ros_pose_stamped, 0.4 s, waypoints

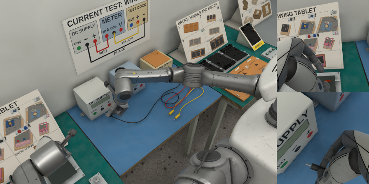R 653 230 52, 18 64 -75, 25 -77 -59, 0, tips 18 40 122, 19 60 123, 7 49 68, -11 46 60. L 528 514 203, 13 -36 -92, -93 -36 1, 11, tips 16 -31 122, 18 -70 124, 7 -47 80, -11 -44 72. Base. Camera -11 566 951, 55 -44 -71, -64 -77 -3
right_pose: {position: {x: 0.6534, y: 0.2299, z: 0.0517}, orientation: {x: -0.931, y: -0.087, z: -0.127, w: 0.331}}
right_gripper: {position: 0.0000}
right_thumb: {thumb_x: 0.0180, thumb_y: 0.0403, thumb_z: 0.1217}
right_index: {index_x: 0.0191, index_y: 0.0600, index_z: 0.1231}
right_middle: {middle_x: 0.0073, middle_y: 0.0486, middle_z: 0.0676}
right_ring: {ring_x: -0.0109, ring_y: 0.0463, ring_z: 0.0602}
left_pose: {position: {x: 0.5282, y: 0.5138, z: 0.2029}, orientation: {x: 0.809, y: -0.554, z: 0.158, w: 0.112}}
left_gripper: {position: 0.0113}
left_thumb: {thumb_x: 0.0165, thumb_y: -0.0312, thumb_z: 0.1223}
left_index: {index_x: 0.0180, index_y: -0.0700, index_z: 0.1237}
left_middle: {middle_x: 0.0069, middle_y: -0.0475, middle_z: 0.0803}
left_ring: {ring_x: -0.0107, ring_y: -0.0438, ring_z: 0.0716}
base: {forward: 0.0000, left: 0.0000, turn_left: 0.000}

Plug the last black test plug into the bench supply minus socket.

right_pose: {position: {x: 0.6678, y: 0.2299, z: 0.0417}, orientation: {x: -0.914, y: 0.039, z: -0.168, w: 0.367}}
right_gripper: {position: 0.0003}
right_thumb: {thumb_x: 0.0195, thumb_y: 0.0578, thumb_z: 0.1142}
right_index: {index_x: 0.0227, index_y: 0.0435, index_z: 0.1136}
right_middle: {middle_x: 0.0073, middle_y: 0.0491, middle_z: 0.0661}
right_ring: {ring_x: -0.0109, ring_y: 0.0468, ring_z: 0.0597}
left_pose: {position: {x: 0.5281, y: 0.5138, z: 0.2030}, orientation: {x: 0.809, y: -0.554, z: 0.158, w: 0.112}}
left_gripper: {position: 0.0112}
left_thumb: {thumb_x: 0.0162, thumb_y: -0.0313, thumb_z: 0.1223}
left_index: {index_x: 0.0178, index_y: -0.0701, index_z: 0.1230}
left_middle: {middle_x: 0.0069, middle_y: -0.0476, middle_z: 0.0804}
left_ring: {ring_x: -0.0107, ring_y: -0.0439, ring_z: 0.0716}
